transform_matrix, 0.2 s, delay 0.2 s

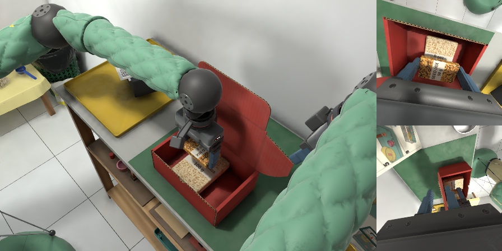R 767 -593 253, -1 34 -94, -100 -4 0, 30. L 677 -390 124, 0 0 -100, -4 100 0, 89. Base. Camera 374 -704 750, 42 48 -77, 75 -66 -1
right matrix: 0.035 -0.999 -0.015 0.767 -0.940 -0.037 0.340 -0.593 -0.340 0.002 -0.940 0.253; gripper: 0.030
left matrix: -0.999 -0.040 0.002 0.677 -0.040 0.999 -0.002 -0.390 -0.002 -0.002 -1.000 0.124; gripper: 0.089
base: 0.000 0.000 0.000

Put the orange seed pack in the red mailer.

right matrix: 0.035 -0.999 -0.015 0.767 -0.940 -0.038 0.340 -0.593 -0.340 0.002 -0.940 0.252
left matrix: -0.999 -0.040 0.001 0.677 -0.040 0.999 -0.001 -0.391 -0.001 -0.001 -1.000 0.082; gripper: 0.079
